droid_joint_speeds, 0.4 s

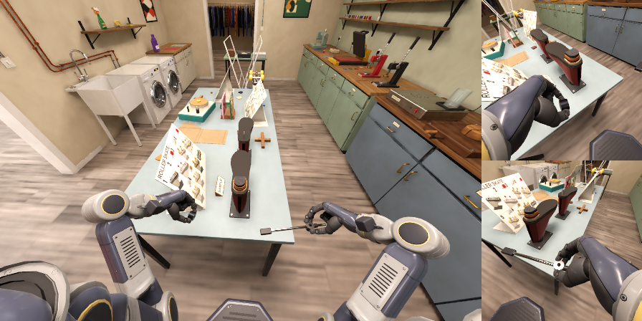R joints 13 8 22 125 48 -112 -7, 363 -199 238, -9 52 -85, 99 17 0, 16, tips 15 31 124, 24 62 126, 6 62 125, -10 43 56, -22 42 51. L joints 15 10 15 126 43 -113 -9, 365 193 239, -10 -41 -91, -97 23 1, 9, tips 15 -31 124, 15 -65 125, 7 -45 63, -10 -43 55, -22 -42 50. Torso joints 691. Base. Camera 115 5 737, 72 6 -69, 8 -100 0

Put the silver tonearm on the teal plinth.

[0.00, 0.00, 0.00, 0.00, 0.00, 0.00, 0.00, 0.99, 0.000, 0.000, 0.000, 0.000, 0.000, 0.000, 0.000, 0.000, 0.000, 0.000, 0.000, 0.000, 0.000, 0.000, 0.000, 0.00, 0.00, 0.00, 0.00, 0.00, 0.00, 0.00, 1.00, 0.000, 0.000, 0.000, 0.000, 0.000, 0.000, 0.000, 0.000, 0.000, 0.000, 0.000, 0.000, 0.000, 0.000, 0.000, 0.000, -0.028, 0.292, 0.012]
